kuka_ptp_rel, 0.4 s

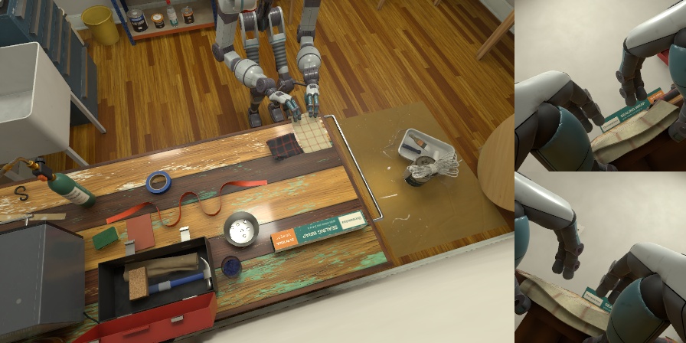R joints 12 10 -17 124 -25 -11 29, 608 -48 7, 80 22 -56, 54 14 83, 62, tips 22 18 153, 30 100 155, 6 100 155. L joints 11 8 -16 124 -13 -11 15, 607 46 5, 79 -23 -57, -55 14 -82, 60, tips 22 -20 153, 30 -99 155, 6 -100 155. Torso joints 388. Base. Camera 1421 -489 1192, -43 13 -90, 28 96 0

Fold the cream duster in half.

R: PTP_REL {A1 -0.25, A2 0.56, A3 -0.24, A4 1.58, A5 0.33, A6 -1.26, A7 -0.12}
R: GRIP(45.3)
R: SET_thumb({thumb_x 0.1, thumb_y 11.2, thumb_z 0.1})
R: SET_index({index_x -0.1, index_y -9.3, index_z 0.0})
R: SET_middle({middle_x 0.1, middle_y -9.1, middle_z 0.0})
L: PTP_REL {A1 -0.41, A2 0.27, A3 -0.15, A4 1.68, A5 0.09, A6 -1.23, A7 -0.10}
L: GRIP(47.5)
L: SET_thumb({thumb_x 0.4, thumb_y -6.9, thumb_z 0.0})
L: SET_index({index_x 0.0, index_y 8.4, index_z -0.1})
L: SET_middle({middle_x 0.1, middle_y 8.1, middle_z 0.1})
